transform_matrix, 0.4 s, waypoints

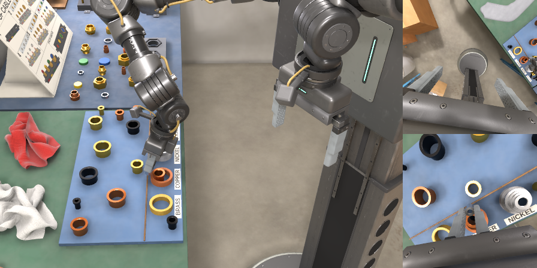R 391 -325 61, 22 -18 -96, -79 -61 -7, 18. L 363 136 465, 0 0 -100, 0 -100 0, 110. Camera 895 547 1020, -47 -60 -65, -80 60 2
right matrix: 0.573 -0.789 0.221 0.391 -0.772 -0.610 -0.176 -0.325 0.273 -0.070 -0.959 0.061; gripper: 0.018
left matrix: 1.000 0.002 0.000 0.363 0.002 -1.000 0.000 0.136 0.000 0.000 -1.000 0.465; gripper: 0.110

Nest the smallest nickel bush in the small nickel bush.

right matrix: 0.499 -0.844 0.197 0.385 -0.828 -0.531 -0.179 -0.329 0.255 -0.074 -0.964 0.106; gripper: 0.009
left matrix: 1.000 0.003 0.000 0.362 0.003 -1.000 -0.001 0.136 0.000 0.001 -1.000 0.465
